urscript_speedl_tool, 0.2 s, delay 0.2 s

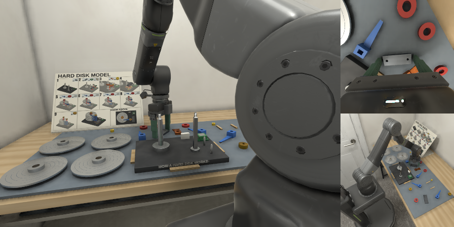R -42 239 663, 0 100 0, 48 0 88, 90. Base. Camera 261, -1 24 97, 100 3 0

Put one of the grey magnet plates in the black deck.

speedl(in_tool([0.000, 0.000, 0.000, 0.00, 0.00, 0.00]), a=5)
rq_move(96)
set_base([0.000, 0.000, 0.00])
